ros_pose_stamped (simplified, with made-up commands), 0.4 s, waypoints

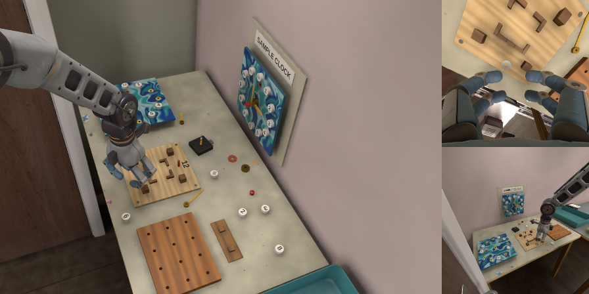R 744 279 862, 6 -4 -100, 57 -82 6, 34, tips 18 -27 132, 18 23 130, -18 23 130, -18 -23 130. Base. Camera 630 -411 1723, 32 60 -73, 91 -40 7
pose: {position: {x: 0.7437, y: 0.2787, z: 0.8615}, orientation: {x: 0.954, y: 0.298, z: 0.022, w: 0.027}}
gripper: {position: 0.0339}
thumb: {thumb_x: 0.0185, thumb_y: -0.0267, thumb_z: 0.1319}
index: {index_x: 0.0184, index_y: 0.0232, index_z: 0.1302}
middle: {middle_x: -0.0184, middle_y: 0.0229, middle_z: 0.1302}
ring: {ring_x: -0.0184, ring_y: -0.0233, ring_z: 0.1303}
base: {forward: 0.0000, left: 0.0000, turn_left: 0.000}

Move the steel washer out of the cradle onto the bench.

pose: {position: {x: 0.7351, y: 0.2953, z: 0.8502}, orientation: {x: 0.998, y: 0.054, z: -0.040, w: -0.004}}
gripper: {position: 0.0312}
thumb: {thumb_x: 0.0184, thumb_y: -0.0233, thumb_z: 0.1305}
index: {index_x: 0.0184, index_y: 0.0227, index_z: 0.1301}
middle: {middle_x: -0.0184, middle_y: 0.0233, middle_z: 0.1306}
ring: {ring_x: -0.0184, ring_y: -0.0230, ring_z: 0.1301}
base: {forward: 0.0000, left: 0.0001, turn_left: 0.000}
